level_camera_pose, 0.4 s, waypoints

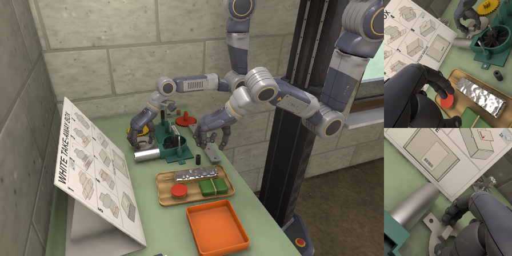R -185 573 853, 0 100 0, -85 0 -52, 38, tips 15 21 124, 24 72 125, 7 76 125, -10 41 64, -22 39 58. L 65 441 647, 0 100 0, 97 0 -24, 36, tips 15 -21 124, 23 -72 126, 7 -72 125, -10 -40 66, -22 -40 59. Base. Camera 601, 0 51 86, 100 -1 0
R454643463500600500415500448038t500500500i500500500m500500500r500500500l500500500 L516610412500600500597500476036t500500500i500500500m500500500r500500500l500500500 B500500500

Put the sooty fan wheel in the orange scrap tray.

R443631466500600500429500430037m500498500r500499502 L498616440500600500599500487037t500501500
